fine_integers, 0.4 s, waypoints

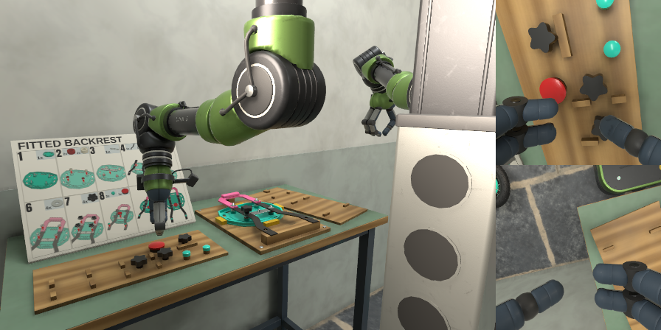R 307 -425 252, 0 0 -100, 15 99 0, 23, tips 0 -20 129, 12 20 131, -12 20 131. L 375 291 80, 21 -4 -98, -93 30 -21, 33, tips 0 26 129, 12 -24 131, -12 -25 130. Base. Camera -286 511 355, 80 -56 -19, -57 -82 0
30655,-42508,25155,2337,31299,-67,2346,0,-2045,12912,1152,2010,13094,-1151,2012,13080,37471,29134,8030,-17589,24152,-2356,3325,0,2577,12941,1152,-2436,13050,-1151,-2479,13047,0,0,0

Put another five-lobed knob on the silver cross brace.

30653,-42567,25118,2338,31300,-72,2314,0,-1945,12902,1151,1942,13092,-1151,1944,13077,36300,34097,4030,-23562,19378,-1327,3310,0,2569,12902,1151,-2495,13047,-1151,-2506,13058,3,-23,-1
